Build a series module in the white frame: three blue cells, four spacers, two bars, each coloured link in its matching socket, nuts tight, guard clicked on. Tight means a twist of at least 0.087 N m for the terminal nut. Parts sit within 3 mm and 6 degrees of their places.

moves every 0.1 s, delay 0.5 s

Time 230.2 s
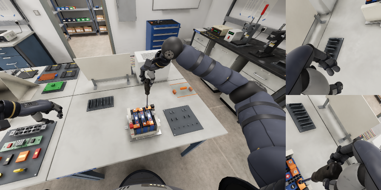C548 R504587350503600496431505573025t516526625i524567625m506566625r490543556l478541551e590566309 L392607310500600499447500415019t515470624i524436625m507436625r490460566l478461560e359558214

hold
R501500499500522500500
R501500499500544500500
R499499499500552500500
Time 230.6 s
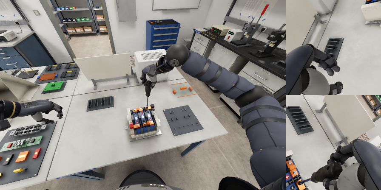C548 R505588348500600502431499572025t515527625i524567625m506566625r490543556l478541551e594567307 L392607310500600499447500415019t515470624i524436625m507436625r490460566l478461560e360558214

R498499499499553500500e462485519
R498499499499554499500e464467519
R500500500500554499500e463457516
R500500499500553499500e462446511 Le500500499
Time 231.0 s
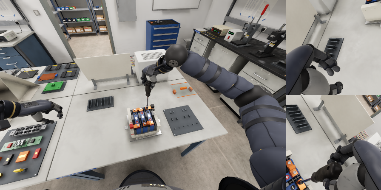C548 R505588348501600501441499581025t515527625i524567625m506566625r490543556l478541551e592567308 L392607310500600499447499415019t515470624i524436625m507436625r490460566l478461560e359558214

R501500499499553499500e460440506
R501499499499553499500e458445500
R500499500500553499500e459455496
R499499501500553500500e462468494
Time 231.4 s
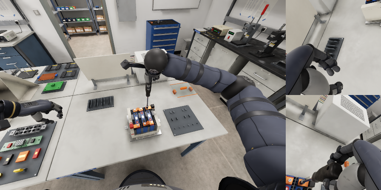C548 R504588347500600499516501599025t515527625i524567625m506566625r490543556l478541551e579560315 L392607310500600499447499415019t515470624i524436625m507436625r490460566l478461560e360558214

R499499500500551500500e467479494
R500499499499539500500e477489496
R501499499499526500500e487495498
R501499500500521500500e491497498
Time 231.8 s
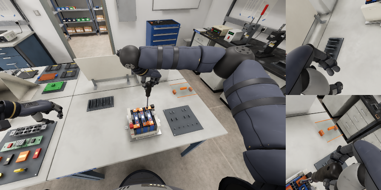C548 R504588347501600499582500557025t515527625i524567625m506566625r490543556l478541551e562537318 L392607310500600499447500415019t515470624i524436625m507436625r490460566l478461560e360558214

R500500499500519500500e485485493
R499500499500518500500e478471486
R499499500500513500500e482478488
hold
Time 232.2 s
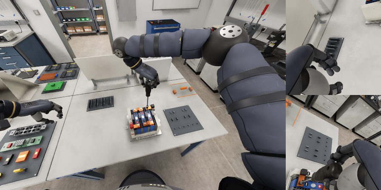C548 R504588347500600498599500488025t515527625i524567625m506566625r490543556l478541551e548526316 L392607310500600499447500415019t515470624i524436625m507436625r490460566l478461560e360558214

R501499500500501501500t502524492
hold
R502500500t501520494i499489497m500493498
R500500499500499500500t501509498i499496499m500497499
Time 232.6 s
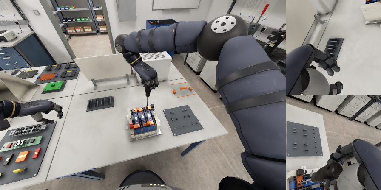C548 R504588347500600498591499459025t515527625i524567625m506566625r490543556l478541551e540520312 L392607310500600499447499415019t515470624i524436625m507436625r490460566l478461560e359558214

R499500499500498500500t500499500i500501500m500501500
R499499499500497500500t501498500i500502500m500502500e502503502
R500500500500495500500t500497500i500503500m500503500e505505503
R501501501500479500500t500497500i500504500m500504500e508500501
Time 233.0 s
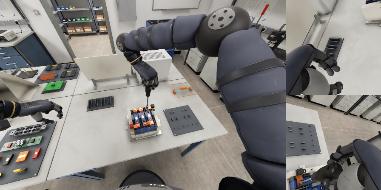C548 R504588347499600499589500454025t514527625i524567625m506566625r490543556l478541551e539518311 L392607310500600499447499415019t515470624i524436625m507436625r490460566l478461560e360558214

R501501500500458500500t500492500i500508500m500507500r500499504l500500502
R501501499501446500500i500505500l500499503
R500501499501443500500t501496500r500498507l501498506
R500501499501443500500m501501500
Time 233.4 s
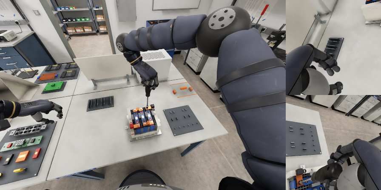C548 R504588347499600498590500457029t514525625i524569625m506568625r490543556l478541551e540518312 L392607310500600499447500415019t515470624i524436625m507436625r490460566l478461560e360558214

R501501500500444500500r500501503l500500503
R501501501500444500500r500500502l500500502
R501502500500444500500r500500502l500500502e548498492
R501502500500444501500r500499502
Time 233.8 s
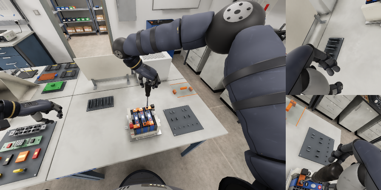C548 R504588347500600499599500510043t514518625i524576625m506575625r490542559l478541553e546515311 L392607310500600499447499415019t515470624i524436625m507436625r490460566l478461560e360558214

R500501500500444501500e554510490
R501501500500448501500
R502502500500452501500e539516490
R501502501500456501500
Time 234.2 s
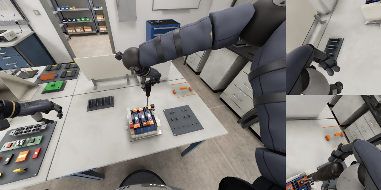C548 R504589347501600499556500583044t515517625i524576625m507576625r490541564l478540558e562511308 L392607310500600499447500415019t515470624i524436625m507436625r490460566l478461560e360558214

R500501502500462501500
R500501502500466501500
R500501501500467501500
R501501501500466500500e512539507
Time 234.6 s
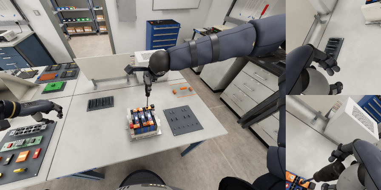C548 R504590347501600500476500597044t515517625i524576625m507576625r490540566l478540559e584514304 L392607310500600499447500415019t515470624i524436625m507436625r490460566l478461560e360558214

R502502502500465500500
R502503502499463500500
R500502501500459500500
R499502500500454500500
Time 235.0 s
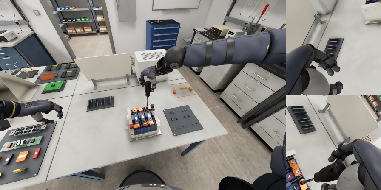C548 R504590347501600501425500566044t515517625i524576625m507576625r490540566l478540559e594521302 L392607310500600499447500415019t515470624i524436625m507436625r490460566l478461560e360558214

R499501500500449499500e466518520
R499501500500445499500
R499502500500443500500e448505520
R500503500500443499500
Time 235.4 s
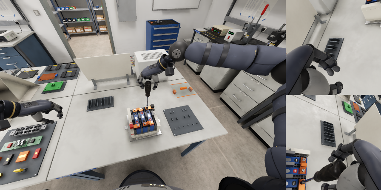C548 R504591348500600501402500519044t515517625i524576625m507576625r490540566l478540559e596537305 L392607310500600499447500415019t515470624i524436625m507436625r490460566l478461560e359558214

R500501500501456499500
R500500500500479499500
hold
hold
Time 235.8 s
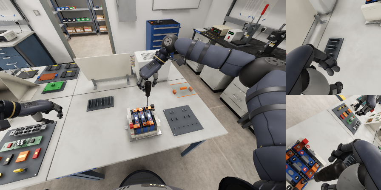C548 R504591347500600501416500446044t515517625i524576625m507576625r490540566l478540559e583546314 L392607310500600499447499415019t515470624i524436625m507436625r490460566l478461560e360558214

R502500500501500499500
hold
hold
R499500500t500506500i500495500m500495500
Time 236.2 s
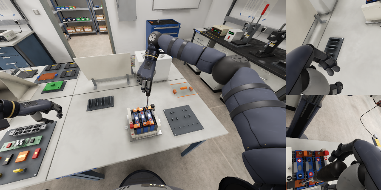C548 R504591347499600500462499407044t515517625i524576625m507576625r490540566l478540559e567546318 L393607310500600499447500415019t515470624i524436625m507436625r490460566l478461560e360558214

hold
Rt500506499i500495500m500495500
Rt500506499i500495500m500495500
Ri500495500m500495500
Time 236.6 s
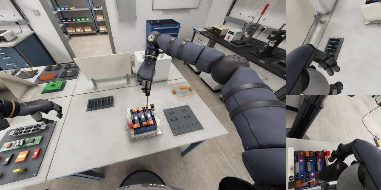C548 R504591347500600500463500407044t515517625i524576625m507576625r490540566l478540559e566546318 L392606310500600499447499415019t515470624i524436625m507436625r490460566l478461560e359558214

Ri500495500m500495500
Rt500498500i500495500m500499500
Ri500495500
Ri499497500
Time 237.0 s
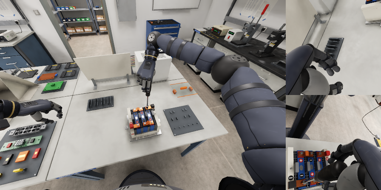C548 R504591347500600500463500407033t515523625i524571625m507571625r490540566l478540559e566546319 L392606310500600499447500415019t515470624i524436625m507436625r490460566l478461560e360558214

Rt500508499i499498499m500496499
Rt501513498i499497499m499494498r500500497l500500497
Rt501510498i500498499l501500497
R500500500500513500500t501510498i499496499r500500497
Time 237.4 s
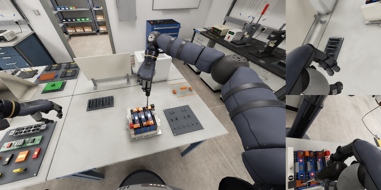C548 R504591347500600500463500407026t515525624i524565625m507567626r490540566l478540559e566546319 L392606310500600499447500415019t515470624i524436625m507436625r490460566l478461560e360558214

R500500500500536500500t501511497i499495498m500494498r500500497l501501498e534498493
R501500500500552500500t501513497i499494498m500493498l500500498
R503500500500557501500t501515496i499493498m500492497r500500497l500500498e553494482
R502500499501556501500t502516496i499492498m500491497r500500497l500500498
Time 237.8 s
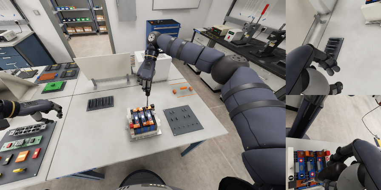C548 R504591347500600500463500407024t515525624i524564625m506566625r490540565l478540558e566546319 L392606310500600499447500415019t515470624i524436625m507436625r490460566l478461560e360558214

R500500499501552501500t502517496l500501498e539483479
R498500500500548501500t502518495r500501498l500501498
R498500500500542501500l500501498e517470484
R499500500501537501500
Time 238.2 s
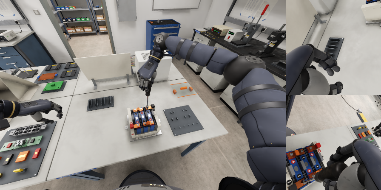C548 R504592348501600501425501434023t515526624i523564625m506566625r490540561l479540555e579546315 L392607310500600499447500415019t515470624i524436625m507436625r490460566l478461560e360558214

R500500500501535501500t502517495r499501499l500501499
R501500499500535501500
R500500499499534500500
R499500500500534500500m499491496r500501499e490489502
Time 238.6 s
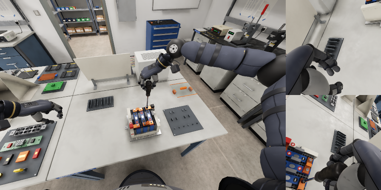C548 R504592348501600500400501507023t515526624i524563625m507565625r490541558l479541552e595539307 L392607310500600499447499415019t515470624i524436625m507436625r490460566l478461560e359558214

R499500501500537500500
R500500501500542500500
R500500501500547500500
R499500500500553500500e455486514
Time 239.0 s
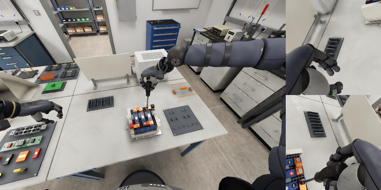C548 R504592348500600501418500558023t515527624i524563625m507566625r490542557l478542551e596526303 L392607310500600499447500415019t515470624i524436625m507436625r490460566l478461560e359558214

R499500500500556500500
R499500501500557499500e445493512
R499500500500558499500
R500500500500559500500
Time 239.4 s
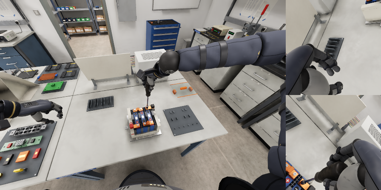C548 R504592348501600500462500592023t515527624i524563625m506565625r490543556l478542551e589521305 L392607310500600499447499415019t515470624i524436625m507436625r490460566l478461560e360558214

R500500499500558500500e457511508
R500500499499558500500e461511505
R500500499499556500500e465506501
R499500499499545500500e473502499
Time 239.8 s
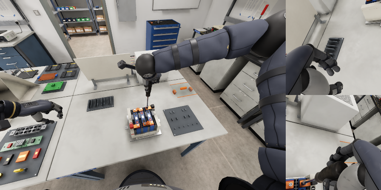C548 R504592348500600500542500591023t515527624i524564625m506565625r490543556l478542551e569517311 L392607310500600499447499415019t515470624i524436625m507436625r490460566l478461560e360558214

R499500500500535500500
R501500499500530500500e486501499
R501500499500526500500e478485490
R500500500500515500500e482485490
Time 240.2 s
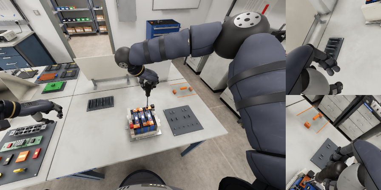C548 R504592348500600501597500526023t515527624i524564625m506565625r490543556l478542551e550521314 L392607310500600499447499415019t515470624i524436625m507436625r490460566l478461560e360558214

hold
hold
R501500500500500501500
hold
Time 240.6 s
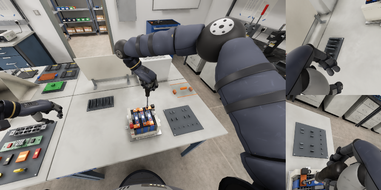C548 R504592348501600500594499467023t515527624i524564625m506565625r490543556l478542551e542522314 L392607310500600499447500415019t515470624i524436625m507436625r490460566l478461560e360558214

R501500500500500500500
Rt501512497i499494498m500494498
R499500500500499500500t500503499i500498499m500498499
R500500500500497500500t500499500i500501500m500501500e502502501
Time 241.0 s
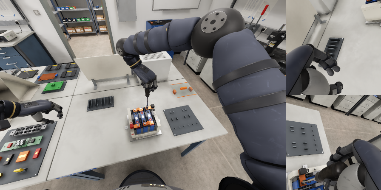C548 R504592348501600500589499455023t515527624i524564625m506565625r490543556l478542551e537518311 L392607310500600499447500415019t515470624i524436625m507436625r490460566l478461560e360558214

R500500500500497500500t500498500i500502500m500502500e504504502
R501500500500492500500t500497500i500504500m500504500e507505504
R502500500500472500500t500496500i500505500m500505500r500500501e516503505
R501500500500453500500t500493500i500510500m500508500r500498503l500499501
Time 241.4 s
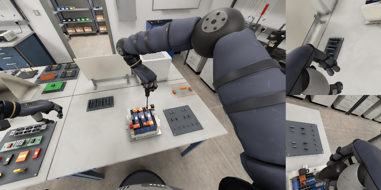C548 R504592348500600501589500454023t515526624i524564625m506565625r490543556l478542551e537518311 L392607310500600499447499415019t515470624i524436625m507436625r490460566l478461560e360558214

R500499500500445500500t500495500r500498506l501498505
R500499499500444500500r500499504l500498504
R500499499500444500500l501499506
R500500500500444500500m500501500r500500502
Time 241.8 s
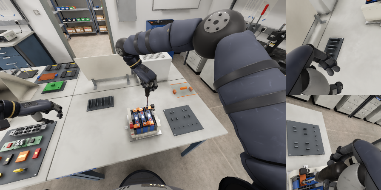C548 R504592348500600500592500461028t515524624i524566625m506568625r490543556l478542551e539519312 L392607310500600499447500415019t515470624i524436625m507436625r490460566l478461560e360558214

R501500500500444500500l501499504
R501500500500444500500r500500502l500500502e550498491
R501500500500443500500r500500502l500500501
R501500499500444500500r500500502e552509488
